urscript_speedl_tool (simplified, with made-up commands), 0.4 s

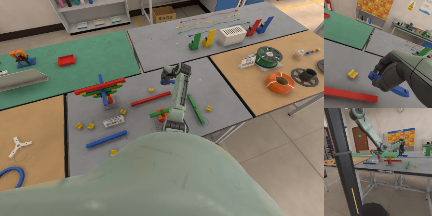R 19 767 662, -26 97 -3, -13 -1 99, 12, tips 20 38 149, 31 69 150, 8 69 150, -14 50 69. Base. Head 10 60. Camera 870, 0 87 50, 100 0 0

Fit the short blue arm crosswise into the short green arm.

speedl(in_tool([0.059, -0.095, -0.123, -0.15, -0.01, 0.61]), a=5)
rq_move(254)
set_thumb([0.000, 0.000, 0.000])
set_index([0.000, 0.000, 0.000])
set_middle([0.000, 0.000, 0.000])
set_ring([0.000, 0.002, -0.004])
set_base([0.000, 0.000, 0.000])
set_head([0.00, 0.00])
